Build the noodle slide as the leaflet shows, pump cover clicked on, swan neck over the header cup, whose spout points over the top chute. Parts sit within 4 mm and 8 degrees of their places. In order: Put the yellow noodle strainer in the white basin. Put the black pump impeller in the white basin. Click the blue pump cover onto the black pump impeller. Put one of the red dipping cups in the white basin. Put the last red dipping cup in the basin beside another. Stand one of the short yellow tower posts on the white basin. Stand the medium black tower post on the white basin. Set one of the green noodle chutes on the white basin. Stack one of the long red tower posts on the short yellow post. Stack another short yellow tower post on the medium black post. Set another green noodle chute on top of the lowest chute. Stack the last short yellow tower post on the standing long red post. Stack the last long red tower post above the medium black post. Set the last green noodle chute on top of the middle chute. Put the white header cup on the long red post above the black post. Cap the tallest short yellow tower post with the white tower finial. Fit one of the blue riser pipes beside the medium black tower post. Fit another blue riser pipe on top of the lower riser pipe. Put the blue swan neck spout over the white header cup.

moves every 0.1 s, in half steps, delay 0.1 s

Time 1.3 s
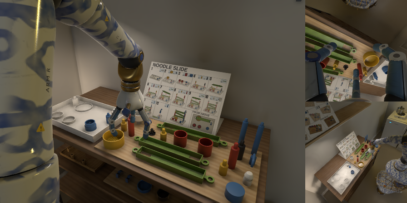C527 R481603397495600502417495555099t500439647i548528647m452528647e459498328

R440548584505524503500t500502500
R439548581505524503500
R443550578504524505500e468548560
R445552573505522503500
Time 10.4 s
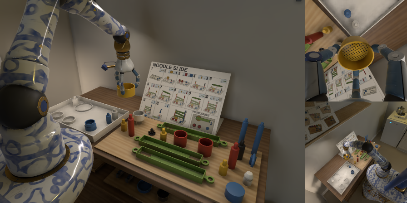C527 R465599482502599510521490597083t500448646i543524646m459523646e425498415

R402536539498514504500
R400536540498514504500
R400538540500514504500
R401538541500514504500e450534526
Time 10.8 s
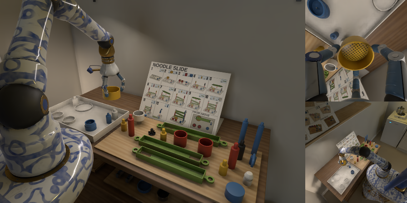C527 R444608491500600508532492595083t500448646i543524646m459523646e416504421

R401538541500514504500e448538525
R400536540500514504500
R403536537500514504500
R405538538500514504500
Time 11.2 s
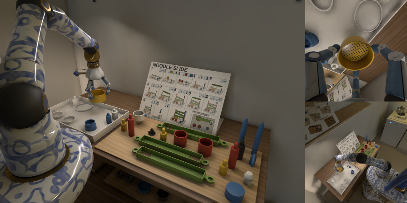C527 R422616500498600508542494591083t500448646i543524646m459523646e405513426

R408542537501514503500
R417544533501512503500
R440542523503510504500
R466538513
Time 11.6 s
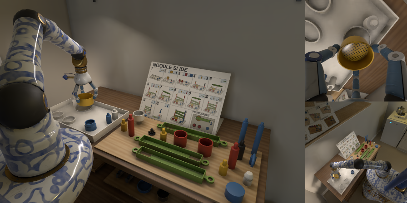C527 R405625507497600508550495586083t500448646i543524646m459523646e398524431

R486522506501502503500
hold
Rm520489496
hold
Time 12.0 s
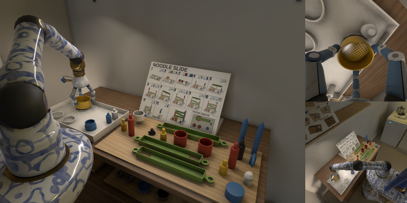C527 R403628508496600508551495586083t500448646i543524646m459523646e398526432

hold
hold
hold
R502498501
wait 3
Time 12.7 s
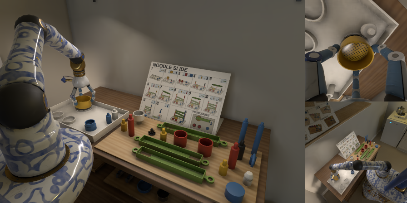C527 R403628508496600508551495586083t500448646i543524646m458523646e398526432

R497500501501500498500
R496502503
R497506501501500498500
R500510500
R503510499
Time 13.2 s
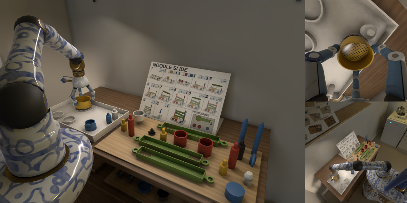C527 R403629508497600508551494586083t500448646i543524646m458523646e397527432

R503510499
R500508500500500496500
R496506500499500488500
R494506499499500488500
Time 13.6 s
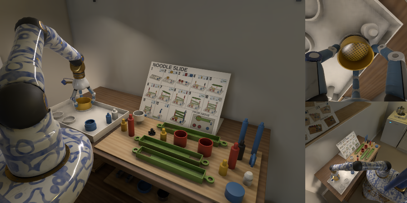C527 R403631508500600508551493586083t500448646i543524646m458523646e395529432

R496508498500500491500
hold
R500502500
hold
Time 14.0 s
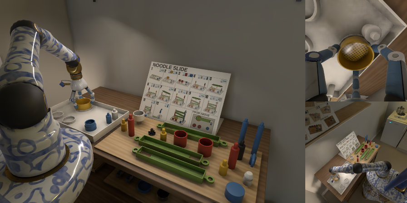C527 R402632508505600508550490586083t500448646i543524646m458523646e393530432

hold
Rt500507500i489494499m511495499
R500500500t500499500i500500501m501500500
Ri501500500m499500500
Rt500499500i501501500m499501500
Rt500498500i501501500m499501500
Rt500497500i502501500m498501500
Rt500493500i506504500m492505500
Rt500496500
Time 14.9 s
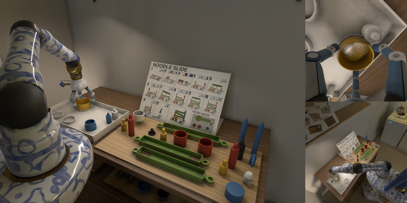C527 R402632508505600508550490586091t500444647i546526647m455525647e393530432

Rm495504500
hold
hold
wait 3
R500480500
